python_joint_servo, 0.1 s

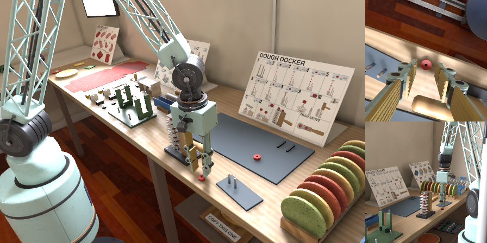R joints 47 27 125 1 28 -59, 438 -434 61, 0 1 -100, -20 98 0, 39. Torso joints 88. Camera -23 -1017 672, 50 71 -50, 76 -63 -13
arm.servo_j([0.819, 0.473, 2.181, 0.010, 0.490, -1.034])
arm.gripper.move(0.039)
torso.move(0.088)

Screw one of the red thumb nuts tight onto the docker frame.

arm.servo_j([0.817, 0.478, 2.191, 0.004, 0.466, -1.030])
